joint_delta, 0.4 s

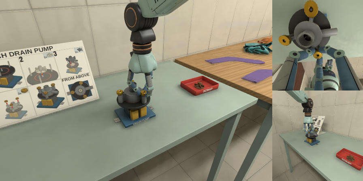R joints -31 18 92 -7 62 138, 425 250 131, -1 0 -100, -25 -97 1, 18, tips 0 -16 146, 16 2 145, -11 14 145. Torso joints 155. Camera -51 311 422, 86 -6 -51, -10 -99 -5

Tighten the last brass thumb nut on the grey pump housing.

R498498502496499524487t500499500i501501500m499501500
